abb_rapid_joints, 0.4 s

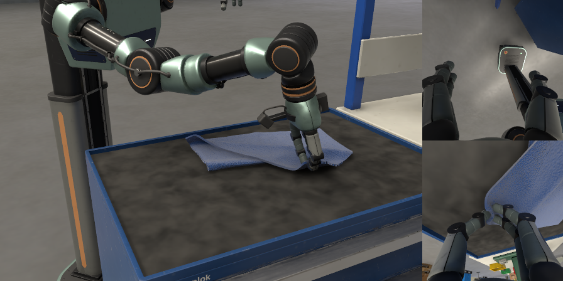R joints 66 17 43 -156 102 52, 704 -348 994, 17 25 -95, -51 85 13, 2, tips 0 -12 147, 12 8 147, -12 7 148. L joints 19 144 128 -34 78 -69, 315 326 1220, 0 0 -100, 0 -100 0, 126, tips 0 75 145, 12 -74 147, -12 -74 147. Torso joints 691. Camera 785 -1106 1350, -33 86 -39, 94 35 -1
T_ROB_R: MoveAbsJ [65.8,17.1,42.7,-155.9,102.0,51.5], vmax, fine, tool0;
T_ROB_R: g_MoveTo 1.9;
T_ROB_R: Set_thumb [0.0,-11.7,146.8];
T_ROB_R: Set_index [11.5,7.5,147.0];
T_ROB_R: Set_middle [-11.5,6.9,147.8];
T_ROB_L: MoveAbsJ [19.1,144.4,127.6,-34.2,77.9,-68.7], vmax, fine, tool0;
T_ROB_L: g_MoveTo 126.1;
T_ROB_L: Set_thumb [0.0,75.2,145.4];
T_ROB_L: Set_index [11.5,-74.1,146.5];
T_ROB_L: Set_middle [-11.5,-74.1,146.5];
Set_torso [691.4];

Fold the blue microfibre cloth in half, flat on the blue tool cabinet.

T_ROB_R: MoveAbsJ [72.5,14.3,41.5,-157.1,109.1,65.4], vmax, fine, tool0;
T_ROB_R: g_MoveTo 0.1;
T_ROB_R: Set_thumb [0.0,-2.8,143.7];
T_ROB_R: Set_index [11.5,3.0,145.0];
T_ROB_R: Set_middle [-11.5,0.5,144.9];
T_ROB_L: MoveAbsJ [19.2,144.3,127.6,-34.3,78.0,-68.7], vmax, fine, tool0;
